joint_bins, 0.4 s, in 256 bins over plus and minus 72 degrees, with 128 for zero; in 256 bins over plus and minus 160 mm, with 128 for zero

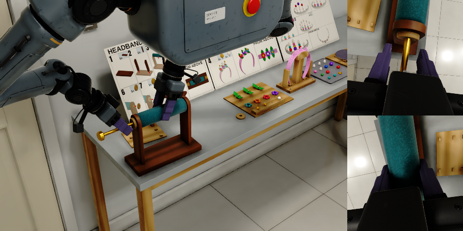R joints 26 37 -66 115 -66 -40 50, 274 -42 175, 1 37 -93, 100 -2 0, 46. L joints 23 52 -66 116 -47 -19 32, 277 93 176, -2 -57 -82, -100 3 0, 44. Torso joints 619. Base. Camera -713 546 909, 70 -45 -55, -56 -83 -3

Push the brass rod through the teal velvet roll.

128 128 128 128 128 128 128 98 114 139 133 110 149 184 104 121 128 128 128 128
